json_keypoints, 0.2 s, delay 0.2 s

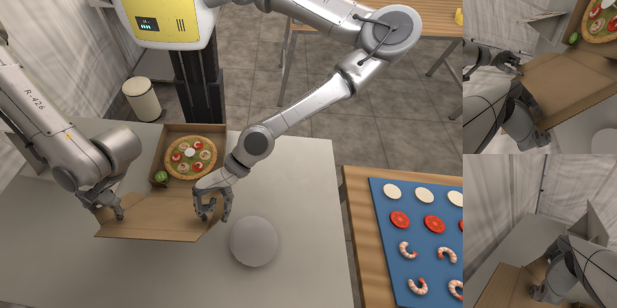R 657 -34 1062, 34 11 -93, -8 -99 -15, 25, tips 14 22 133, 17 80 135, 6 47 80, -10 44 72. L 624 225 1046, 62 8 -78, -11 99 2, 21, tips 14 -21 134, 17 -72 134, 7 -46 76, -11 -43 70. Base. Camera 787 313 1603, -54 -10 -84, -14 99 -3
{"right": {"points": [616.7, -48.2, 1174.3, 658.9, -12.4, 1065.5, 655.4, -56.6, 1058.8], "thumb": [14.0, 22.5, 133.3], "index": [16.9, 80.4, 135.3], "middle": [6.4, 46.6, 79.9], "ring": [-10.5, 43.6, 71.7]}, "left": {"points": [549.0, 215.9, 1139.8, 621.5, 245.9, 1046.6, 625.9, 204.7, 1046.0], "thumb": [13.7, -21.1, 134.2], "index": [16.9, -71.6, 134.2], "middle": [6.9, -45.8, 76.4], "ring": [-10.9, -43.1, 69.9]}, "base": [0.0, 0.0, 0.000]}

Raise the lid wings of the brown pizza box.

{"right": {"points": [615.9, -46.2, 1174.7, 657.8, -18.7, 1064.6, 655.1, -48.9, 1060.3], "thumb": [14.2, 31.4, 132.6], "index": [17.0, 70.4, 133.2], "middle": [6.4, 46.6, 75.9], "ring": [-10.5, 43.6, 67.0]}, "left": {"points": [548.6, 212.7, 1141.1, 620.6, 246.2, 1048.2, 625.8, 200.3, 1047.2], "thumb": [13.8, -23.0, 134.1], "index": [15.4, -84.6, 136.1], "middle": [6.9, -46.6, 79.5], "ring": [-11.0, -43.1, 70.4]}}
